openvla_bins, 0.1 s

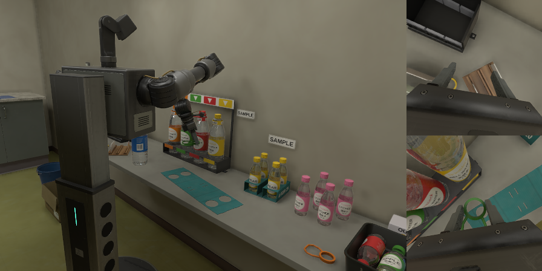R -42 28 1521, 33 88 34, 26 27 -93, 49. L -626 -41 1944, 25 72 65, 84 17 -51, 81. Base. Camera 629, 4 -96 -27

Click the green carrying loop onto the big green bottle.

128 128 128 128 128 128 90 129 128 128 128 128 128 187 128 128 131
